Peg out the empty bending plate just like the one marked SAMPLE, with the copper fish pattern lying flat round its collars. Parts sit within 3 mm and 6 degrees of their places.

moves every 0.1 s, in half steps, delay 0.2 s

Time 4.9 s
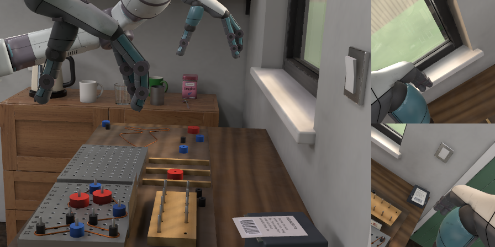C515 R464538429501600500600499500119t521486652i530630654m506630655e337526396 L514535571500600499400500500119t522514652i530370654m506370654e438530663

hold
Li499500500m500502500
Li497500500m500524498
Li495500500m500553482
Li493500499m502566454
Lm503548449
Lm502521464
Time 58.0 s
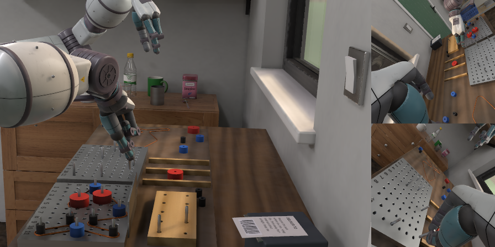C515 R468592526531595505513491599000t521548653i524569655m509555579e385543405 L472540632520598505455504589033t521479653i522405655m508446593e391552721

hold
hold
hold
R500504500
R501508498
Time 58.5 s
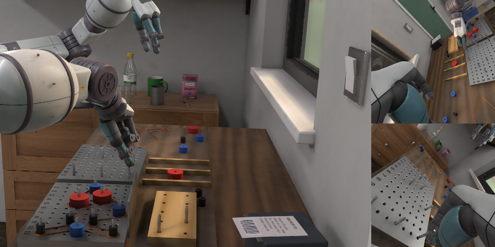C515 R467595526531595506512490599000t521548653i524569655m509555579e385544405 L472540632520598505455504589033t521479653i522405655m508446593e391552721

R500510500
R500512500
R501518498
R500522497t501506499i501494499
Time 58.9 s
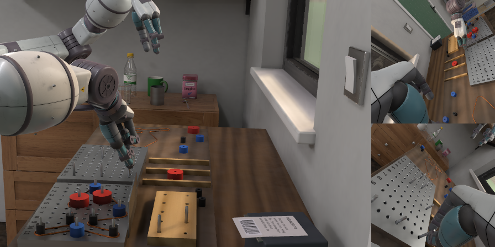C515 R468596526531595506513490599000t521548653i524569655m509555579e385545405 L472540632520598505455504589033t521479653i522405655m508446593e391552721

R500516497t500502500i500498500
Rt500499500i500500499
R500502500i500501499
Rt500499499
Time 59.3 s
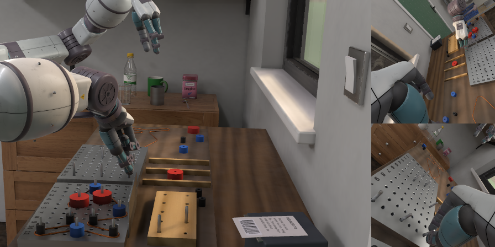C515 R467600526531595506512490599000t521548654i524570656m509555579e385546405 L472540632520598505455504589033t521479653i522405655m508446593e391552721

Ri500501500
Rt500497500i499503500
Rt500493500i499507500m500500502
Ri499506500m500496505
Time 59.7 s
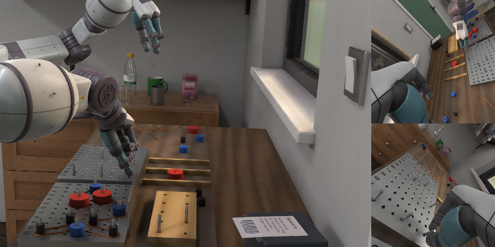C515 R467600526531595506512490599000t521546653i524571655m509555579e385546405 L472540632520598505455504589033t521479653i522405655m508446593e391552721

Rm500499508
Ri500501500m500500505
R500486500t501496500i500503500m500500504 L508510503
R501470498t500493500i499506500m500500503e498498499 L517524507500498500500
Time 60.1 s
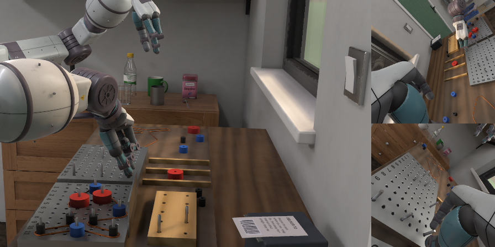C515 R467600526531595506512490599005t521540653i523577655m509553584e385546405 L472540632520598505455504589033t521479653i522405655m508446593e391552721

R502450484499502502500t501490500i499509500 L530546514500494500500
R501438461t500489500i498511500m499500503 L540564519500492500500
R501428440499504502500t500489500i498511500m499500503 L550578523500492500500
R501430422499506504500t500492500i499508500 L555586527500492500500
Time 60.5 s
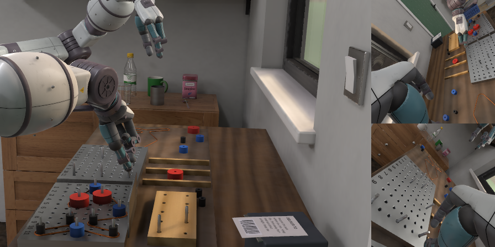C515 R468595524531595505513490599015t521533653i523583655m509554589e384545404 L476545634519598506453504588033t521479653i522405655m508446593e391554721

R502432411498508506500m500501502 L557590526500490500500e488524506
R503436409498506506500e456504483 L557592526501490498500e489524505
R503438406498506506500e460502487 L557590526501492498500
R503442406497508508500e467502488 L557594526501492498500
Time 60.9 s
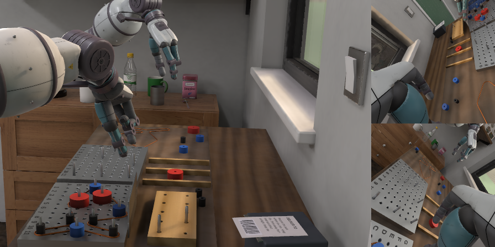C515 R468580509529596503517491598031t521522653i521594655m508554592e374543400 L487563639518598507447504585033t521479653i522405655m508446593e389561722

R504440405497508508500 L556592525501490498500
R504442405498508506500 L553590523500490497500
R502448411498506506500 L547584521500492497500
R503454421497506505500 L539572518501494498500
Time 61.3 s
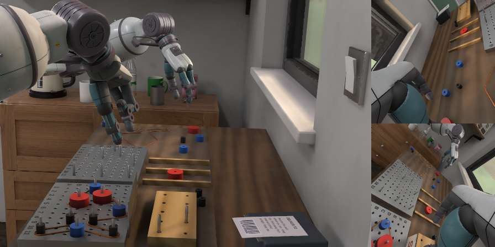C515 R468567489525597501522493597032t521522653i521595655m508554592e366544397 L499582645518598509442503581033t521479653i522405655m508446593e389567722

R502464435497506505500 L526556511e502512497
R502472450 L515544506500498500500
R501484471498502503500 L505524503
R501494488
